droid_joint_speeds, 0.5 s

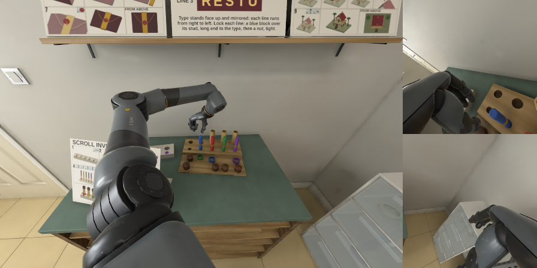R joints 74 83 -41 124 81 -89 59, 543 -204 431, 0 0 -100, 100 0 0, 96, tips 17 -13 122, 29 106 123, 6 107 125, -18 107 121. L joints 46 93 -49 82 -117 101 -68, 475 571 196, -1 1 -100, 38 -92 -1, 29, tips 17 -24 124, 26 -69 125, 6 -70 124, -13 -40 67. Torso joints 667. Base. Head 52 37. Camera 104 69 636, 49 63 -60, 79 -62 0

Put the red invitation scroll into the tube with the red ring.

[0.01, 0.00, 0.00, 0.01, 0.00, -0.01, 0.01, 0.00, 0.000, 0.000, 0.000, 0.000, 0.000, 0.000, 0.000, 0.000, 0.000, 0.000, 0.000, 0.000, 0.30, -0.53, -0.08, -0.40, -0.27, 0.17, 0.03, 0.70, 0.000, 0.000, 0.000, 0.000, 0.000, 0.000, 0.000, 0.000, 0.000, 0.000, 0.000, 0.000, 0.000, 0.000, 0.000, 0.000, 0.00, 0.00]
